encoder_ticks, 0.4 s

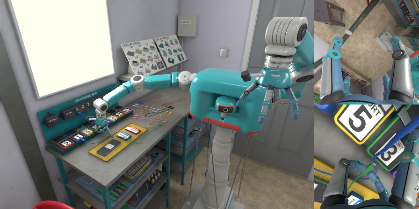R joints 49 77 -64 55 -94 73 -10, 434 -691 34, -5 -19 -98, -100 1 5, 7, tips 0 -10 110, 98 0 106, 0 11 110, -95 0 110. L joints 127 35 -104 29 -52 114 -70, 538 219 487, 0 -1 -100, 0 -100 1, 126, tips 0 73 123, 73 0 123, 0 -73 123, -73 0 123. Torso joints 510. Base. Camera 1131 238 741, -75 -51 -42, -56 83 -2
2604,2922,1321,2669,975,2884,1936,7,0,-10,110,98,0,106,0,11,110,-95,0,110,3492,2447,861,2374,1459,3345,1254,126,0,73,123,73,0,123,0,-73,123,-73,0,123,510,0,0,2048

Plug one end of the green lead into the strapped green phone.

2602,2923,1322,2664,976,2881,1929,0,0,1,102,99,0,107,0,-6,97,-98,0,107,3492,2446,861,2374,1459,3345,1254,126,0,73,123,73,0,123,0,-73,123,-73,0,123,510,0,0,2048
